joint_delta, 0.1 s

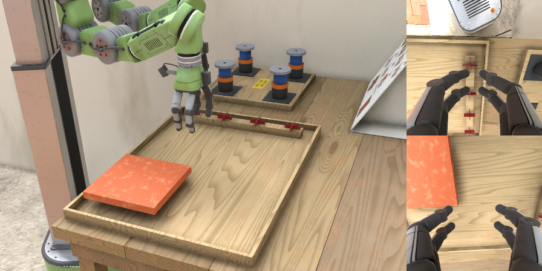R joints 43 0 80 36 114 156 7, 421 -515 962, 1 1 -100, 45 89 1, 78, tips 19 -47 146, 18 47 147, -18 47 147, -18 -47 147. L joints -49 21 47 47 112 157 46, 424 -197 939, 0 1 -100, 42 91 1, 17, tips 19 16 146, 18 -17 146, -18 -16 146, -18 16 146. Torso joints 689. Base. Camera 455 -1688 1515, -1 89 -46, 100 -1 -5

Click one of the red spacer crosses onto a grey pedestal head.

R522497502502495500501501t500500500i500500500m500501500r500499500 L484506415560550447563501t500500500i500500500m500500500r500500500 B500500500
